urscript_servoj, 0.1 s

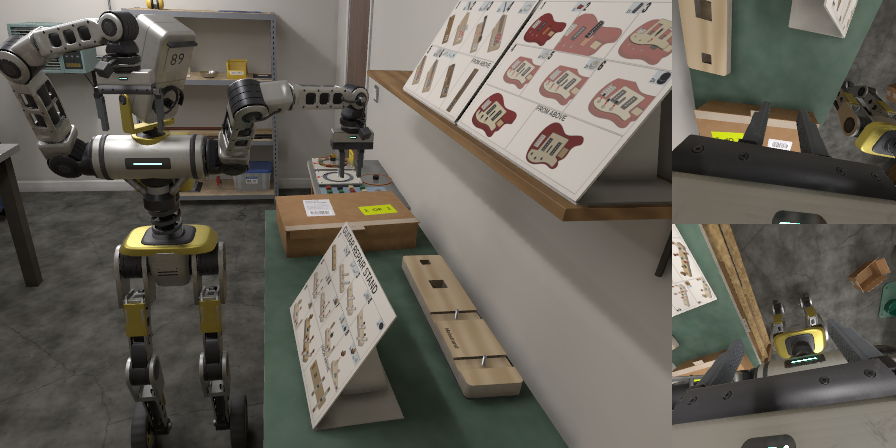R joints 157 6 -104 76 -25 103 -111, 278 22 512, 0 0 -100, 0 -100 0, 110. L joints 132 8 77 103 48 86 66, 159 550 353, 0 0 -100, 0 -100 0, 36. Torso joints 474. Base. Camera 1407 329 783, -90 13 -42, 13 99 4
servoj([2.7333, 0.1064, -1.8087, 1.3275, -0.4322, 1.7931, -1.9311]) # right
rq_move(0) # right
servoj([2.3030, 0.1321, 1.3376, 1.7966, 0.8419, 1.5057, 1.1492]) # left
rq_move(172) # left
set_torso([0.474])
set_base([0.000, 0.000, 0.0000])

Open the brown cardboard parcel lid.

servoj([2.7311, 0.1061, -1.8099, 1.3256, -0.4334, 1.7935, -1.9331]) # right
servoj([2.3011, 0.1308, 1.3390, 1.7959, 0.8425, 1.5063, 1.1516]) # left
set_base([-0.053, 0.000, 0.0019])
